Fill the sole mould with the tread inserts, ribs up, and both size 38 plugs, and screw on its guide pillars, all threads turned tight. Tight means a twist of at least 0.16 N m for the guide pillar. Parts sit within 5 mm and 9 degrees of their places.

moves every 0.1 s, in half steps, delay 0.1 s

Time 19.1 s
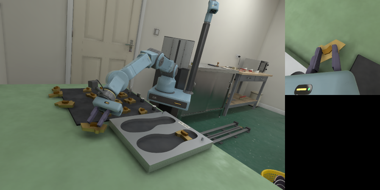C518 R466573373474560424405497531028e519522478

R463490599516490494500
R465494599514488494500e442434568
R465496599510488492500e436446574
R463494601504488492500e436452578
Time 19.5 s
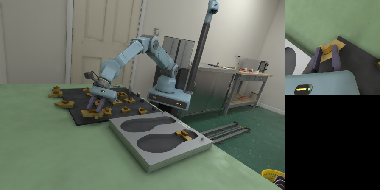C518 R458572394482569430403498523028e509504490

R461496599500488494500e432464584
R457500595498488494500e428478588
R452502593494488496500
R446502591488490498500
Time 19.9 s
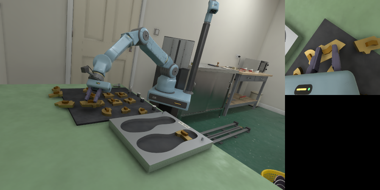C518 R450572415491570429401502514028e495496508

R440506586486494502500
R436510582484496506500
R444512565486498506500
R459516545490500504500
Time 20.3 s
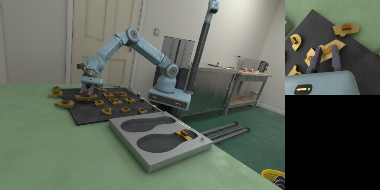C518 R437574433493562422400501510028e478499530

R479512521494500502500
hold
hold
hold
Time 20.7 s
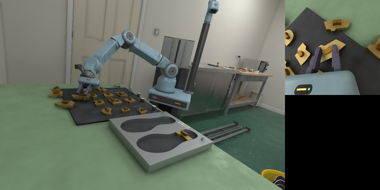C518 R433576437492559420400500509028e473504538

hold
hold
R502500502
hold
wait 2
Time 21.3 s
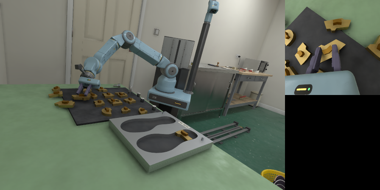C518 R433577437492559420400500510028e473504538

R500500500
R500504500
R500508500
R500508500
R500506500
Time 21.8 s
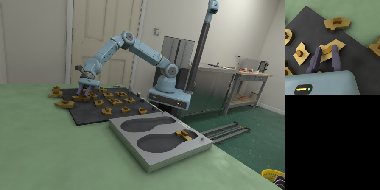C518 R433578437492559420400500510028e472505538

R500506500
R500506502
hold
hold
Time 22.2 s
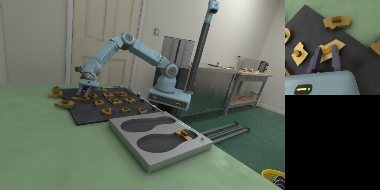C518 R433579437492559419400500510028e472507539

R500502500
hold
R500502500500500500510
R500502500500500500507
hold
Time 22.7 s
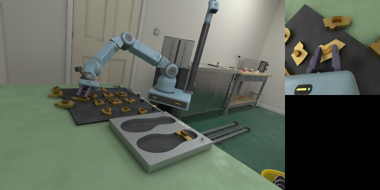C518 R433580437492559419400500510030e471507539

hold
hold
hold
R498496500
R496482500
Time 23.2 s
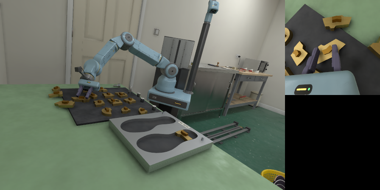C518 R433580437492559419400500510035e471507539

R506470498502494500500
R534466493512476500500
R556468491520460501488
R564476496522452503500
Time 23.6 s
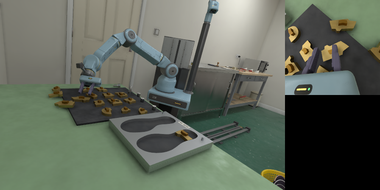C518 R438573436502563422400499498035e475501535

R558488504524450505500
R554492509524448507500
R548494513524448509500e517500468
R536496519524448511500
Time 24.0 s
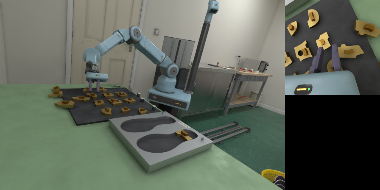C518 R450570438525576439408499461023e482496526

R530498519522448513500
R521500521520448515500
R509502520518448516500
R502502518518448518500
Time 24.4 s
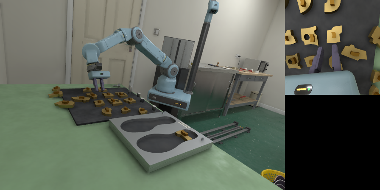C518 R455569442535586464429499429023e485497520

R494502518515448520500
R486500514511448520500
R478502507509450522500
R474504501509450524500
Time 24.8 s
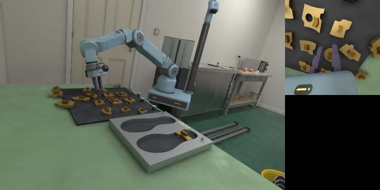C518 R453569445531594486462499408023e488501513

R468504495507450524500
R462506489503450524500
R461506479499450524500
R461506473497450524500
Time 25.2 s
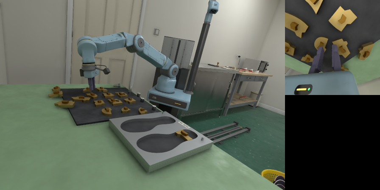C518 R446570444516599499500500400023e490508506

R463510469497454522500
R471512471498464518500
R481512479498476512500
R490506490498488506500
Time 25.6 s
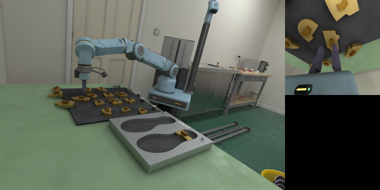C518 R439572437502600501530500405023e491518499

hold
hold
R498518498
R496534498502502502500
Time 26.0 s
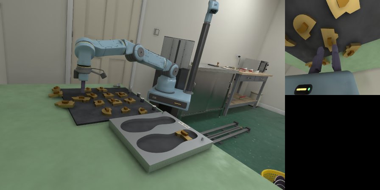C518 R438573436500600500533500406023e492520498

R496538498
R498526500
R498516502
R500510502
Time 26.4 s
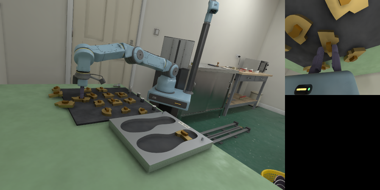C518 R437580436499600501533501406023e491524497

hold
hold
R500500500500500500477
hold
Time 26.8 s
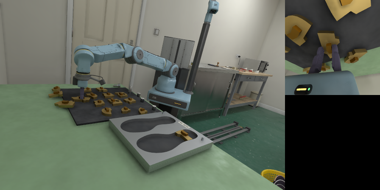C518 R437581436499600501533501406023e491524497

hold
hold
hold
hold
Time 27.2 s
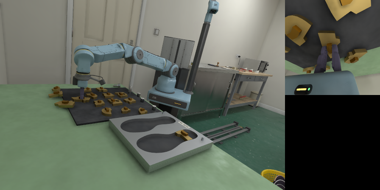C518 R437581436499600501533501405013e491524497

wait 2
R500486500
R506470498500496500500
R534460483498476500500
R565458468500456500500
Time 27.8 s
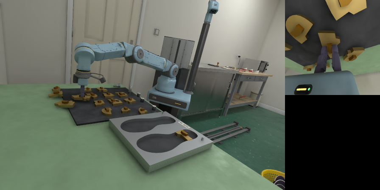C518 R438578436500600501534501406013e491523497

R583468458500446502500e530440493
R589480454500444500500e530454497
R589488456500444500500e530464489
R589492456500442500500e534472485
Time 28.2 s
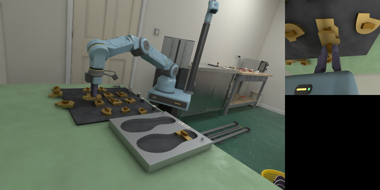C518 R456572427499600501570501428013e497511496

R591492454498442500500
R589494456500442500500
R589494456500442500500
R589496456500444500500
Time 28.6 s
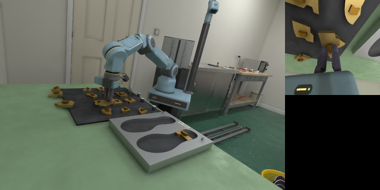C518 R476571417499600500594501465013e505506492

R589498456500444500500
R589500456500442500500
R587500458498442500500
R587502458498444498500
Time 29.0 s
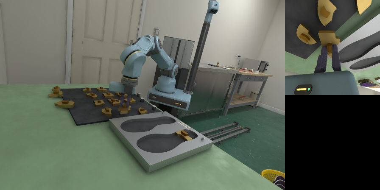C518 R495571408499600500600501508013e514506487

R589504456500444500500
R585508458500446500500
R567508470500456500500
R543508479500470500500
